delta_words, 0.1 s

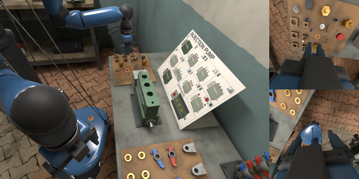R -136 409 123, 0 100 0, -56 0 -83, 94. L -33 484 749, 0 100 0, 17 0 -99, 21. Base. Camera 590, 2 74 67, 100 -3 0

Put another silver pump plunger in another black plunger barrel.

R right 0 L left 9 down 12 away 35 tipaway 0 B500500500
